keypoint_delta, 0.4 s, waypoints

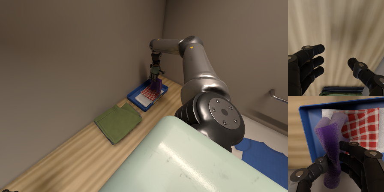R 106 560 716, 6 100 5, -67 8 -74, 7, tips 0 -14 146, 23 13 147, 0 11 147, -23 13 147. L -509 584 -64, 13 97 20, -74 -4 67, 43, tips 0 31 145, 23 -29 147, 0 -30 146, -23 -29 146. Base. Head -48 48. Camera 1491, 0 74 67, 100 0 0

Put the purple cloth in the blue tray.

R448561442492501491501499501t500507497i500499499m500489495r500500500 L500500500504500497497500503t500501500i500500500m500500500r500500500 B500500500
